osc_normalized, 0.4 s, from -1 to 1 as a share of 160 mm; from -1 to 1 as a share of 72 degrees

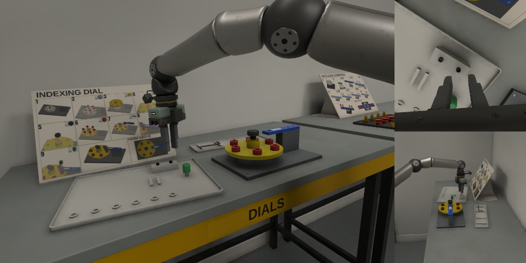R 385 -604 78, 0 1 -100, -88 -48 0, 25. Camera 587 10 260, -42 -88 -22, -89 44 -6

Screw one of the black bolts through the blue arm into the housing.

[0.009, -0.001, -0.005, -0.002, 0.000, 0.009, 0.54]
